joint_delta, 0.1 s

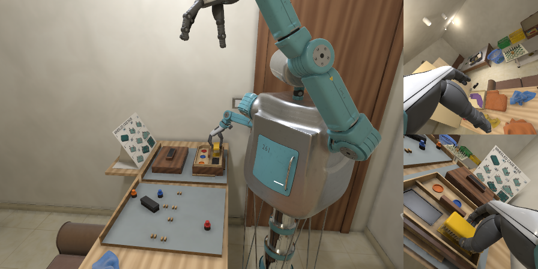R joints -50 17 84 79 78 -69 -48, -86 -667 127, -4 11 -99, 79 -61 -10, 35, tips 15 21 124, 24 71 125, 7 71 125. L joints 146 -22 2 11 0 -107 22, 441 8 828, 20 0 -98, -98 0 -20, 96, tips 15 12 123, 21 -106 124, 4 -106 125. Torso joints 488. Base. Camera 801 566 847, -49 -78 -39, -85 53 -1

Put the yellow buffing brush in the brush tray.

R507519480464489498499486t501517496i499491498m500490497 L501501500499500500500500 B500500500
